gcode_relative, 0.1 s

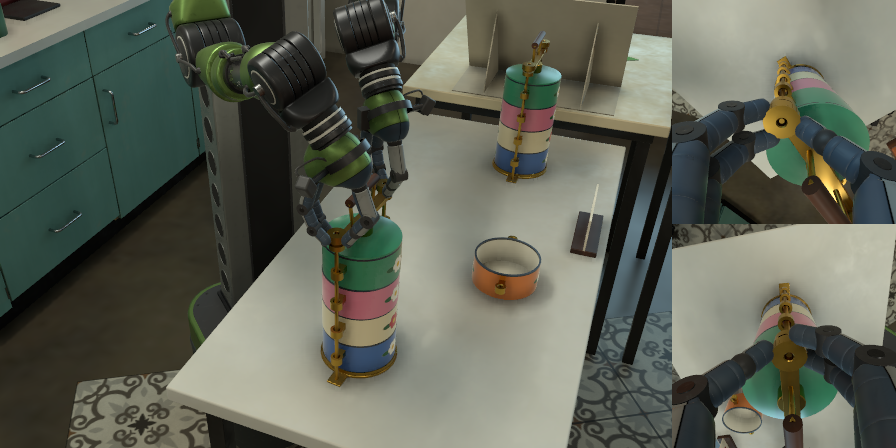R 710 -185 284, -2 0 -100, -80 -60 1, 15, tips 0 -16 144, 12 12 145, -12 20 147. L 616 -62 283, 0 1 -100, 100 -2 0, 13, tips 0 16 144, 12 -18 146, -12 -10 144. Base. Camera 1447 -547 842, -75 37 -55, 44 90 0

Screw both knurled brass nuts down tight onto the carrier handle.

T1 G91 G1 X0.0 Y0.0 Z0.0 A0.0 B0.0 C0.0 S0.1
T1 M100 (thumb) 0.0 1.1 -1.2
T1 M100 (index) 0.0 -1.1 -1.1
T1 M100 (middle) 0.0 -3.0 -2.1
T2 G91 G1 X0.0 Y0.0 Z0.0 A0.0 B0.0 C0.0 S0.5
T2 M100 (thumb) 0.0 1.0 1.4
